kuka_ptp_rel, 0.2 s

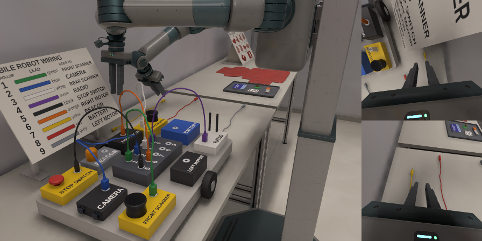R joints 83 -3 -119 62 85 -100 -19, 636 -92 84, -6 -64 -77, -100 7 2, 25. L joints 92 34 -104 91 87 -82 -37, 661 229 178, 1 11 -99, 100 -7 0, 25. Torso joints 832. Base. Camera -110 1161 542, 41 -82 -39, -89 -45 0

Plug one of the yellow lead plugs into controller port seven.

R: PTP_REL {A1 -3.99, A2 -4.03, A3 -3.99, A4 -11.22, A5 -3.59, A6 -0.41, A7 -7.10}
L: PTP_REL {A1 -0.80, A2 -1.41, A3 -0.68, A4 -2.91, A5 -0.91, A6 -0.54, A7 1.25}
